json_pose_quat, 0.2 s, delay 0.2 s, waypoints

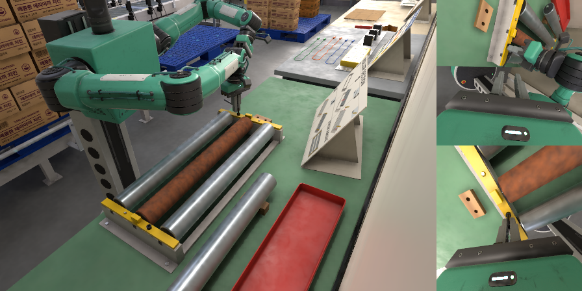R 471 179 937, 1 1 -100, -50 -87 -2, 5. L 437 299 1053, -1 -70 -71, -1 -71 70, 24. Base. Camera 856 -779 1517, -36 72 -59, 91 41 -6
{"right": {"position": [0.471, 0.179, 0.937], "rotation": [0.008, -0.966, 0.257, -0.003], "gripper": 0.005}, "left": {"position": [0.437, 0.299, 1.053], "rotation": [0.380, 0.925, -0.005, -0.003], "gripper": 0.024}, "base": [0.000, 0.000, 0.000]}

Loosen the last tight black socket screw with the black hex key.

{"right": {"position": [0.469, 0.176, 0.936], "rotation": [0.008, -0.995, 0.097, -0.003], "gripper": 0.000}, "left": {"position": [0.437, 0.299, 1.054], "rotation": [0.379, 0.925, -0.005, -0.002]}}
